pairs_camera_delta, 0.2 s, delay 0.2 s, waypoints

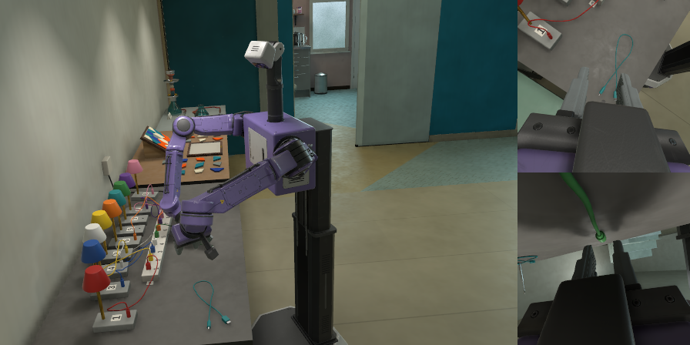R -210 272 1838, 73 65 -20, 51 -33 79, 26. L -202 206 1274, -25 52 82, 86 -26 43, 40. Base. Camera 1757, -4 -93 -36

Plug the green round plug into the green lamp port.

R: position x=+2 y=+13 z=+4 rotation rx=-0.4 ry=+0.3 rz=+0.5 | L: position x=+0 y=+0 z=+0 rotation rx=-0.5 ry=+0.3 rz=+0.1 | base forward=+0 left=+0 turn_left=+0.0
